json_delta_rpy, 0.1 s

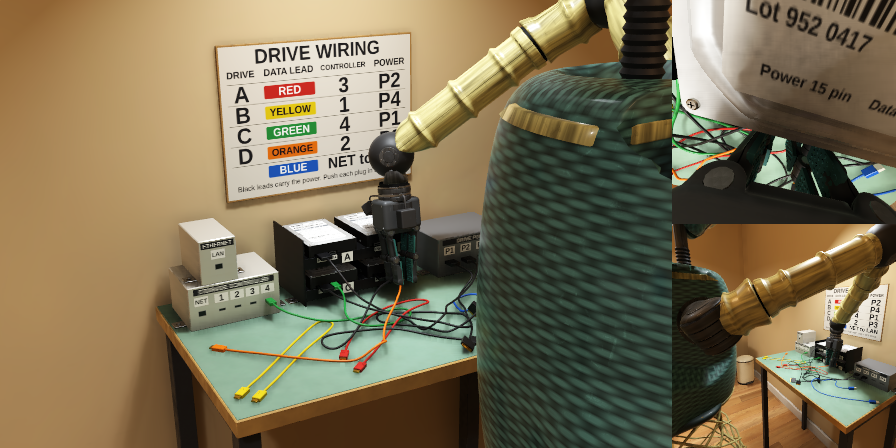R 702 -165 52, -15 2 -99, -10 -100 0, 18. Base. Camera -494 692 619, 82 -49 -30, -52 -85 -3

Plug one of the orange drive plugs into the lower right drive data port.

{"arm": {"position": {"x": -0.6, "y": 0.0, "z": 0.3}, "grip": 0.20}}
